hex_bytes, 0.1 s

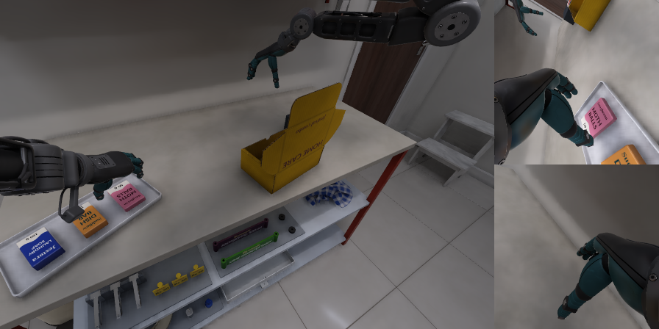R 73 304 821, -4 100 -3, -83 -2 55, 96, tips 15 -12 123, 21 106 124, 4 106 125, -13 107 122. L -301 417 384, -32 89 33, -64 5 -76, 84, tips 15 3 125, 21 -96 126, 4 -97 125, -12 -97 122. Base. Camera 1359, 3 66 75, 100 -5 0

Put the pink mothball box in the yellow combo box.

8008008008008008000008008008008008008008008008008008008007FE7FB8897FE7F27F234F800800800800813800800812800800800800800800800
